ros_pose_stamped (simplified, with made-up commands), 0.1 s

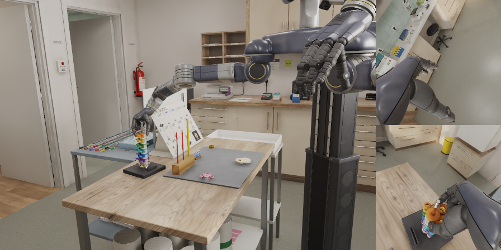R 480 -613 197, 10 38 -92, 94 -33 -3, 25, tips 15 20 124, 15 74 125, 6 45 63, -10 43 56, -22 42 51. L 363 379 499, 0 0 -100, -100 0 0, 96, tips 15 12 123, 21 -106 124, 4 -106 125, -13 -107 122, -28 -104 102. Base. Camera 831 805 565, -38 -90 -23, -92 40 -4
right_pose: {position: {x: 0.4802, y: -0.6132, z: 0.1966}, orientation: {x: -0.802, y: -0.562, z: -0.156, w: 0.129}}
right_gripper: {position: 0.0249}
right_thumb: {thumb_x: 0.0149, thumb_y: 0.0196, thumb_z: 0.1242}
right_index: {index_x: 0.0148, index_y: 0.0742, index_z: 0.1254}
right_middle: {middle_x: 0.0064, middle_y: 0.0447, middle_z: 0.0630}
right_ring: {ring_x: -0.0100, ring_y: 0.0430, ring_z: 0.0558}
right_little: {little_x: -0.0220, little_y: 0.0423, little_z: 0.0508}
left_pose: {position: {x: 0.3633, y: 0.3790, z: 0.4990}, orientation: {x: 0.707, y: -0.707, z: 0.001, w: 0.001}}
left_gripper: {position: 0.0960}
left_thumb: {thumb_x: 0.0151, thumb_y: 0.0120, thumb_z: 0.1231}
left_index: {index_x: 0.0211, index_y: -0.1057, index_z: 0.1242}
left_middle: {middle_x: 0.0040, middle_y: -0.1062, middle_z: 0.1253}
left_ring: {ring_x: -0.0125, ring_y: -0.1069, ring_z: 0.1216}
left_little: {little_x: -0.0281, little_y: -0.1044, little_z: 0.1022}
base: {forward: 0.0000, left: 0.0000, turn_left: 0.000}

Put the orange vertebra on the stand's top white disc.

right_pose: {position: {x: 0.4799, y: -0.6131, z: 0.1959}, orientation: {x: -0.802, y: -0.562, z: -0.155, w: 0.129}}
right_gripper: {position: 0.0259}
right_thumb: {thumb_x: 0.0149, thumb_y: 0.0180, thumb_z: 0.1242}
right_index: {index_x: 0.0148, index_y: 0.0758, index_z: 0.1254}
right_ring: {ring_x: -0.0103, ring_y: 0.0424, ring_z: 0.0561}
right_little: {little_x: -0.0216, little_y: 0.0423, little_z: 0.0507}
left_pose: {position: {x: 0.3630, y: 0.3788, z: 0.4992}, orientation: {x: 0.707, y: -0.707, z: 0.001, w: 0.000}}
base: {forward: 0.0000, left: -0.0001, turn_left: 0.000}
